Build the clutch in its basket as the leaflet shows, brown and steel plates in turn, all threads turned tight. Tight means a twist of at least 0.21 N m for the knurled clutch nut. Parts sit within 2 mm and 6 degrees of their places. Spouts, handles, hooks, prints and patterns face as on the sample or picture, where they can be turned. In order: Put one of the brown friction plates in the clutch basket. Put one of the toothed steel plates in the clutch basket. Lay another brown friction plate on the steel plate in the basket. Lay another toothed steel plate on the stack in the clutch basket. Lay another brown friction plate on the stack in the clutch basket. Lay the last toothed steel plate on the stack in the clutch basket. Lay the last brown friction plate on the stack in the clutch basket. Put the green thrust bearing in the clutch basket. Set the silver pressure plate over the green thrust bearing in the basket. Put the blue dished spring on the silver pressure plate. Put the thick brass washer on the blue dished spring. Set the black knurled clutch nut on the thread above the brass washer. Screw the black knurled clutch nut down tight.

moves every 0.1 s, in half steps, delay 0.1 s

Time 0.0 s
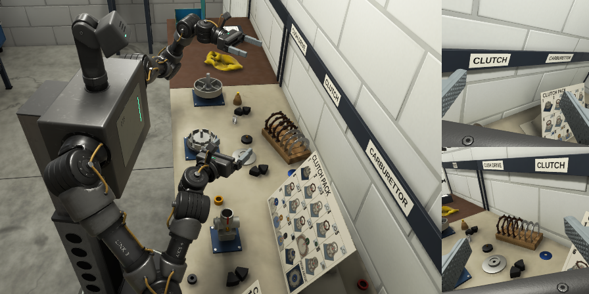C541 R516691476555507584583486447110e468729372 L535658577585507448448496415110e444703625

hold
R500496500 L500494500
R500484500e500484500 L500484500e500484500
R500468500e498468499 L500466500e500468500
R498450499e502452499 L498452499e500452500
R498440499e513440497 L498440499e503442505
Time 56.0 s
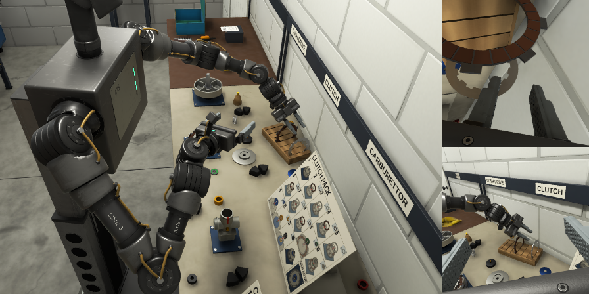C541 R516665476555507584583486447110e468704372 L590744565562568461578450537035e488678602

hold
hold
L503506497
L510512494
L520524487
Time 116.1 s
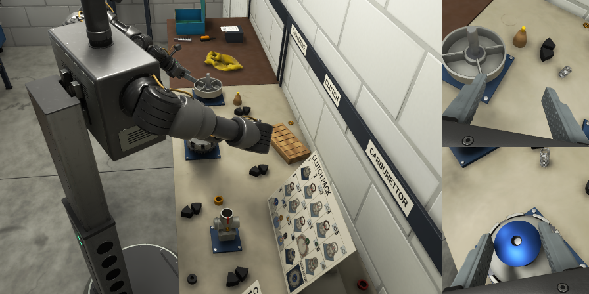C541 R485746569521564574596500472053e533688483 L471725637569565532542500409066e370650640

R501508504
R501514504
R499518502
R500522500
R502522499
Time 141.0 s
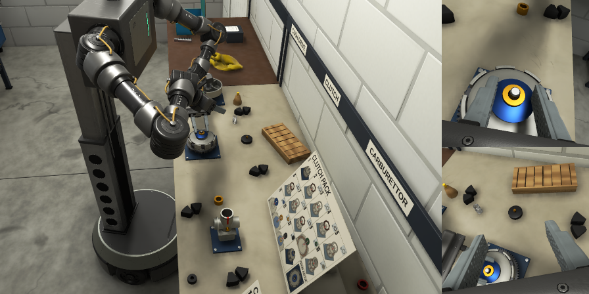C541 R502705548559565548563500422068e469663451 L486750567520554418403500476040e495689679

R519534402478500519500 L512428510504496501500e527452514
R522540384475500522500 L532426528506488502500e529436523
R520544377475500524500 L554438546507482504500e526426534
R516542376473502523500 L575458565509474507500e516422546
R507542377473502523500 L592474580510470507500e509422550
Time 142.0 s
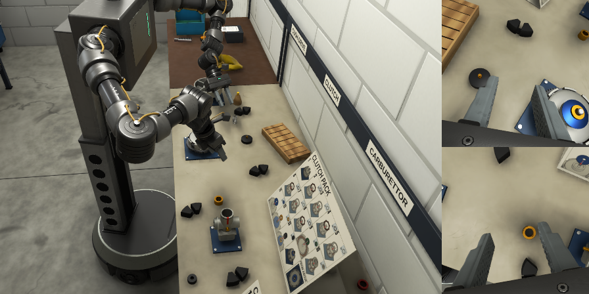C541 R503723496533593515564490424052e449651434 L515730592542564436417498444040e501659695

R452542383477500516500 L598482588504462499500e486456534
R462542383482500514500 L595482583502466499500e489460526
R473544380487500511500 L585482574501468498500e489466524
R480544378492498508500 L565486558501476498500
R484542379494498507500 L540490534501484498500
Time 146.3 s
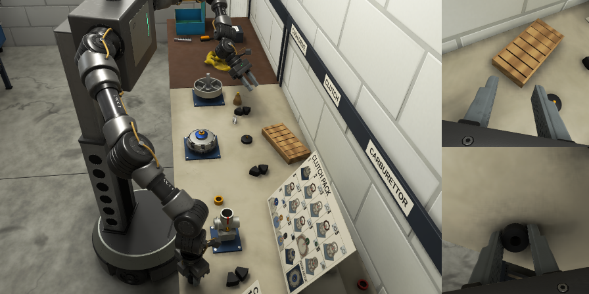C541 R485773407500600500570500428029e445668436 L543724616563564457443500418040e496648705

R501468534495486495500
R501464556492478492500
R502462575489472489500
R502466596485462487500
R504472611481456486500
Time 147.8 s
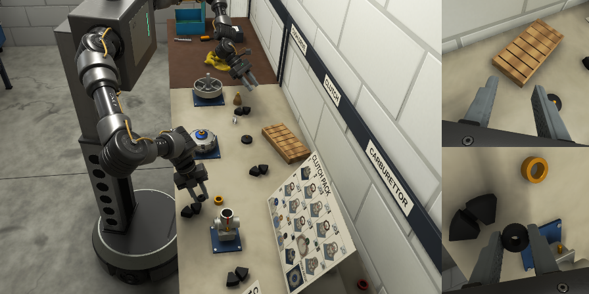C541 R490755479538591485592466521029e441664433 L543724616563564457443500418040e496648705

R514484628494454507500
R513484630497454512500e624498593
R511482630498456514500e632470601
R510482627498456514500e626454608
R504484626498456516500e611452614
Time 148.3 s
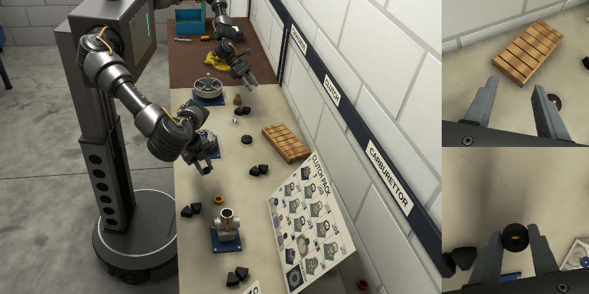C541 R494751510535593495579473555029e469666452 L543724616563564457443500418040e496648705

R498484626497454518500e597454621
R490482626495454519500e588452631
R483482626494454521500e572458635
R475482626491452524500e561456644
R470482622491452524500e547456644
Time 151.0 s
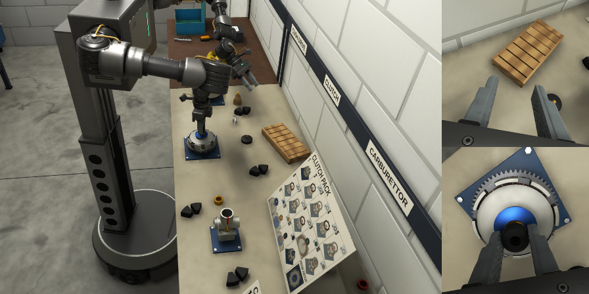C541 R485750568500600500522500598029e499653516 L543724617563564457443500418040e496648705

R498506499500590500500
R498506499500608500500e499510498
R498506499502618501500e500502500
R498506499502622501500
R498506499500622500500e500502500
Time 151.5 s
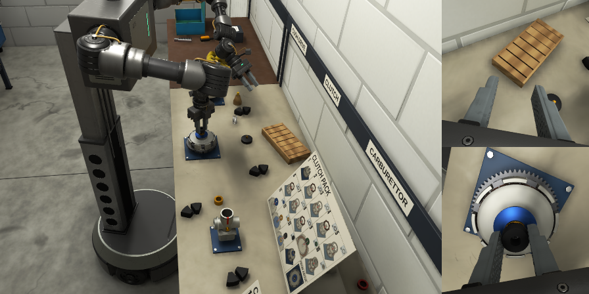C541 R485750568500600500580500560029e499655515 L543724617563564457443500418040e496648705

R498506499502622501500e499500502
R498506499502622501500
R498506499502622501500e498506499
R498506499500622500500e500502500
R498506499500622500500
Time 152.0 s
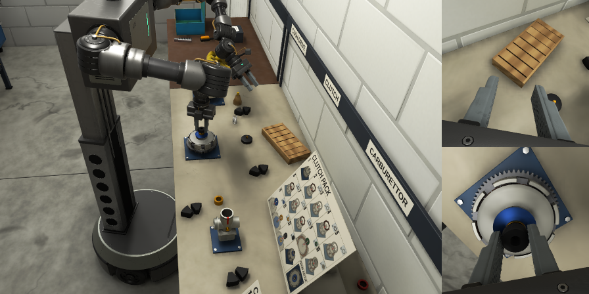C541 R485750568500600500594500465029e499655515 L543724617563564457443500418040e496648705

R498506499502622501500e499506498
R498506499502622501500e499500502
R498506499500622500500
R498506499502622501500e498506499
R498506499502622501500e499504498
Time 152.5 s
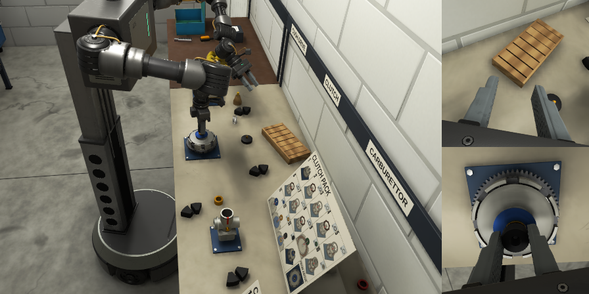C541 R485750568500600500520500402029e499655515 L543724617563564457443500418040e496648705

R498506499502622501500
R498506499502622501500e499506498
R498506499502622501500e500502500
R498506499502620501500
R498506499502620501500e498506499
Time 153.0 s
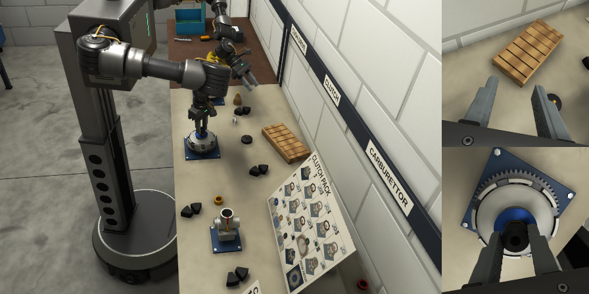C541 R485750568500600500428500431029e499655515 L543724617563564457443500418040e496648705

R498506499502622501500e498504499
R498506499502622501500
R498506499500622500500e499508498
R498506499500622500500e500502500
R498506499500622500500e500502500
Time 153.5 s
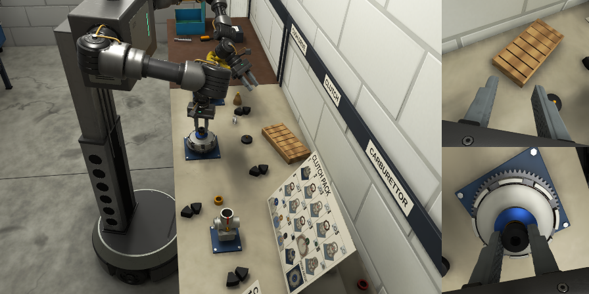C541 R485750568500600500403500523029e499656515 L543724617563564457443500418040e496648705

R498506499500620500500
R498506499500604500500
R498506499500584500500
R498506499500550500500
hold
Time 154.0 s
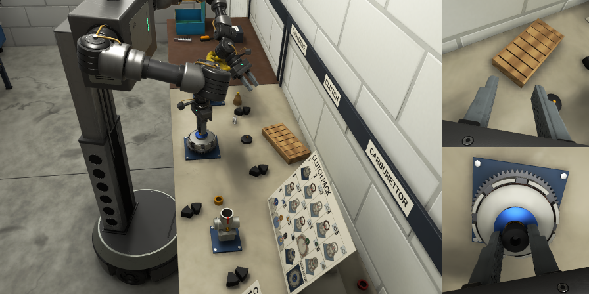C541 R485750568500600500458500591029e498658514 L543724617563564457443500418040e496648705

hold
R498506499500502500500
hold
hold
R498506499500500500510
R498506499500500500509
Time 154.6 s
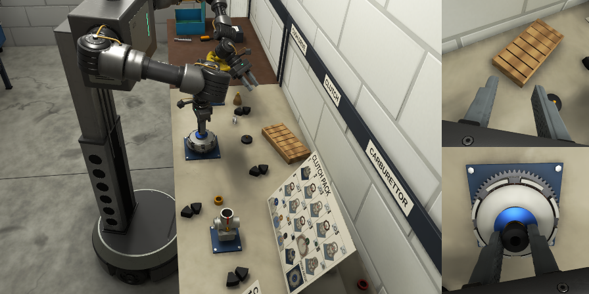C541 R485750568500600500467500594029e498659514 L543724617563564457443500418040e496648705

hold
hold
R500500500500486500500
R500500500500460500500
R500500500500428500500e505482505
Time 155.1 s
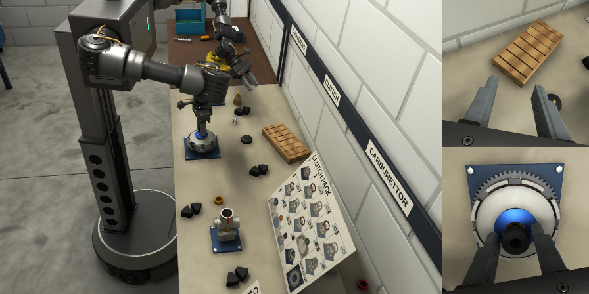C541 R485751568500600500464500593038e498659514 L543724617563564457443500418040e496648705

R500498500500402500500
R500498500500388500500
R500498500500382500500e506474510
R500500500500380500500
R500500500500380500500
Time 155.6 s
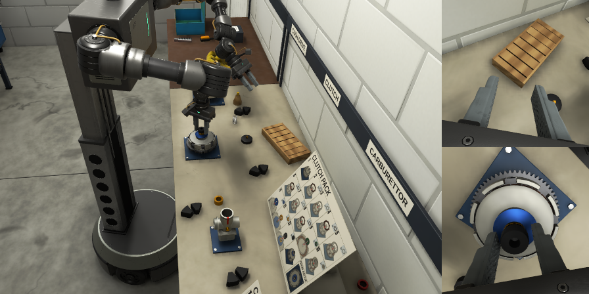C541 R485751568500600500409500541038e499655516 L543724617563564457443500418040e496648705

R500500500500380500500e505472512
R500498500500382500500
R500498500500380500500
R500500500500382500500
R499500498500380500500e502474515
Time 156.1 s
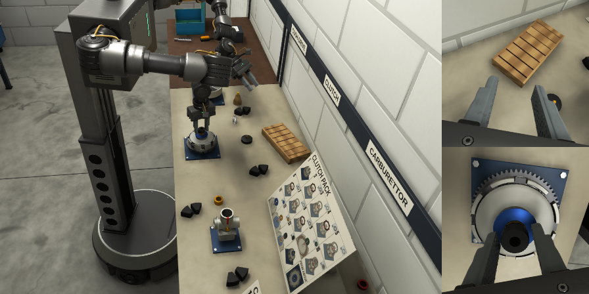C541 R485750568500600500416500445038e500648519 L543724617563564457443500418040e496648705

R498498499500380500500
R500498500500380500500
R500500500500380500500e501498498
R500500500500380500500 L500500500
R498500499500380500500e501502496
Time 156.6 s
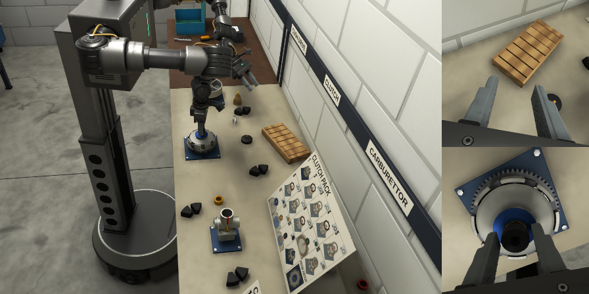C541 R485750568500600500502500400038e500643522 L543724617563564457443500418040e496648705

R501500498500378500500e501500498
R500500500500380500500
R500498500500380500500e501498498
R500500500500380500500
R498500499500380500500e501498496
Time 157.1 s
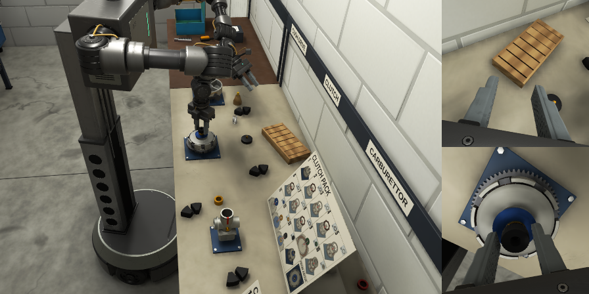C541 R485750568500600500586500448038e500643522 L543724617563564457443500418040e496648705

R500498500500380500500e500504494
R500500500500382500500
R500500500500380500500e501500498
R500500500500380500500e501500498
R498498499500380500500
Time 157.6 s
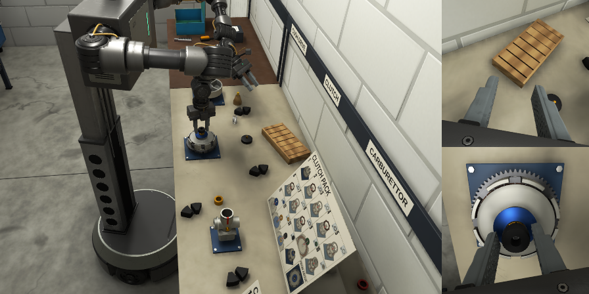C541 R485750568500600500590500544038e500643522 L543724617563564457443500418040e496648705

R500498500500380500500
R500500500500380500500
R500500500500390500500
R500498500500406500500e498476520
R499500498500434500500
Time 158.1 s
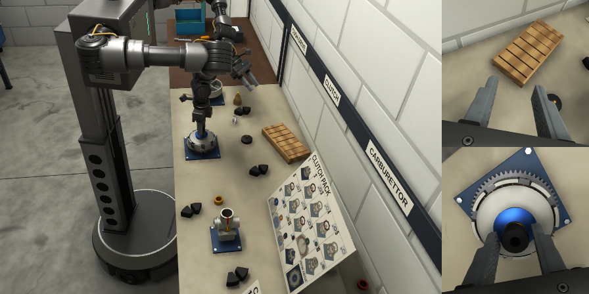C541 R485750568500600500513500599038e500640524 L543724617563564457443500418040e496648705

R501500498500468500500e498484514
hold
hold
R500500500500500500481
hold
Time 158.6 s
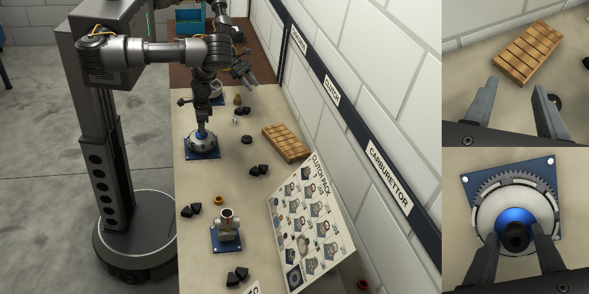C541 R485750568500600500484500599038e500637527 L543724617563564457443500418040e496648705

hold
hold
R500500500500514500500
R500500500500540500500e502526478
R500500500500572500500
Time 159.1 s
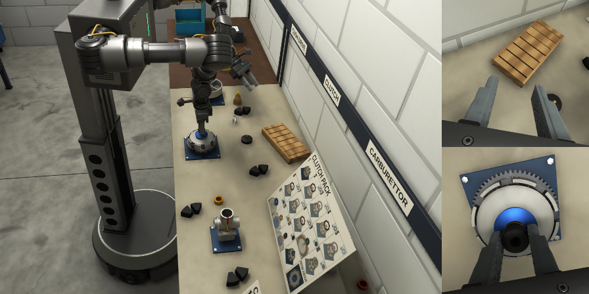C541 R485750568500600500486500599029e500637527 L543724617563564457443500418040e496648705

R500500500500598500500
R500500500500614500500
R500500500500618500500
R501500498500618500500
R501500498500618500500
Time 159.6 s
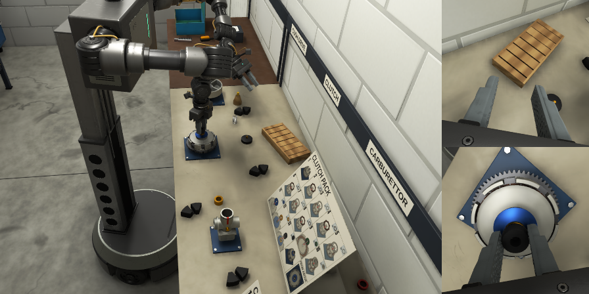C541 R485750568500600500560500580029e500644521 L543724617563564457443500418040e496648705

R499500498500620500500
R499500498500620500500
R499500498500618500500
R499500498500620500500e496518491
R499500498500620500500
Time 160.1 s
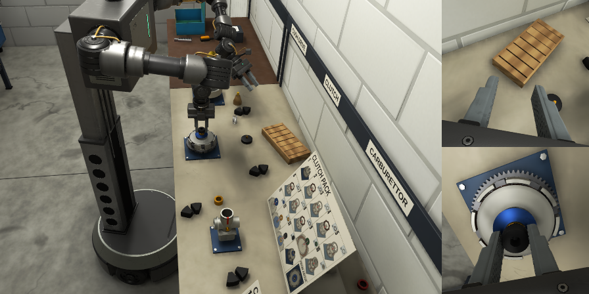C541 R485750568500600500600500493029e500651518 L544724617563564457443500418040e496648705

R499500498500620500500e496516491
R498500499500618500500
R498500499500618500500
R498500499500620500500e498512491
R498500499500620500500e501500498
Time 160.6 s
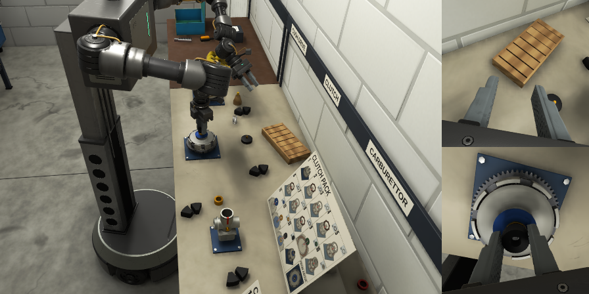C541 R485750568500600500548500412029e499655515 L544724617563564457443500418040e496648705

R498500499500620500500e503488505
R498500499500620500500
R498500499500618500500e499506496
R498500499500618500500e501494502
R498500499500620500500
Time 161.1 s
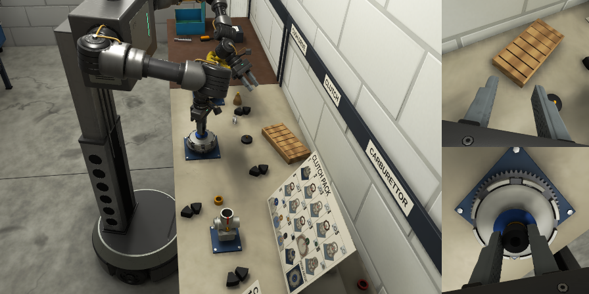C541 R485750568500600500452500413029e499656515 L544724617563564457443500418040e496648705

R498500499500620500500e499504496
R498500501500620500500e501494502
R498500501500620500500
R498500501500620500500e499506498
R498500501500620500500e500500500
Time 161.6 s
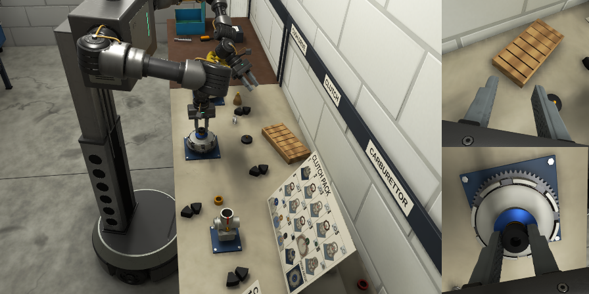C541 R485750568500600500400500493029e499655515 L544724617563564457443500418040e496648705

R498500501500620500500e501494502
R500500500500620500500
R500500500500610500500
R500500500500592500500
R500500500500564500500
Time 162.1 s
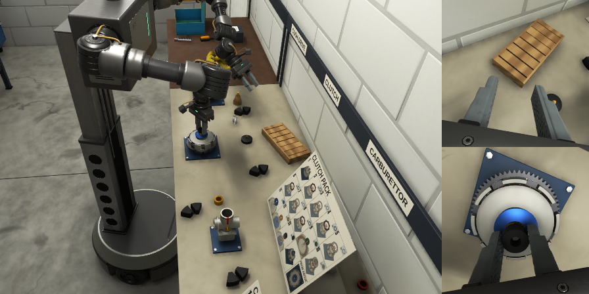C541 R485751568500600500439500579029e498657514 L543724617563564457443500418040e496648705

R500500500500534500500
hold
hold
hold
R500500500500498500510
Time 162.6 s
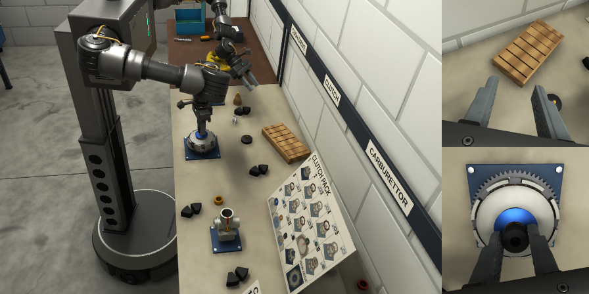C541 R485751568500600500465500594029e498659514 L543724617563564457443500418040e496648705

hold
hold
hold
R498500499500486500500
R498498499500460500500
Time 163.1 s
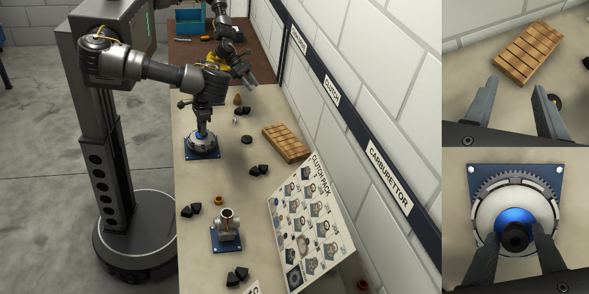C541 R485751568500600500464500593039e498659514 L543724617563564457443500418040e496648705

R500498500500430500500e505478512
R500500500500404500500
R500500500500388500500
R498500499500380500500
R500498500500380500500
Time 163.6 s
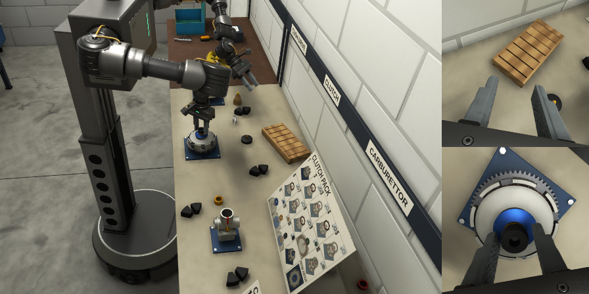C541 R485751568500600500412500548039e499655515 L543724617563564457443500418040e496648705

R500500500500382500500e504474514
R500500500500380500500
R500500500500380500500
R500500500500380500500e503472518
R501500498500382500500
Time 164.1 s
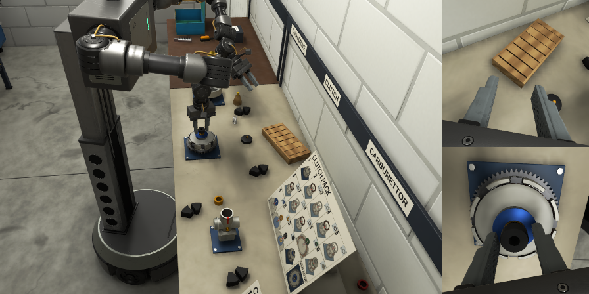C541 R485751568500600500412500452039e500649518 L543724617563564457443500418040e496648705

R501500498500380500500
R498498499500380500500
R500498500500380500500e501490504
R500500500500380500500
R500500500502380501500
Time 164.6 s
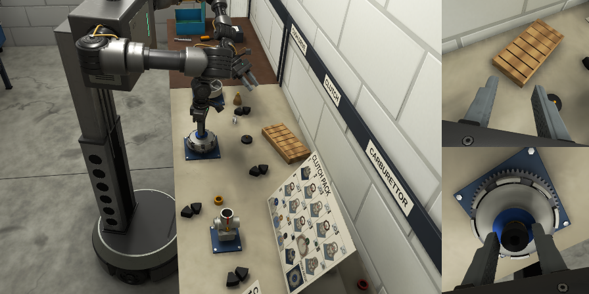C541 R485750568500600500493500400039e500644522 L543724617563564457443500418040e496648705

R500500500500380500500e501500496
R498500499500382500500
R498500499500382500500e500502500
R500500500500380500500e501500496
R500500500500380500500
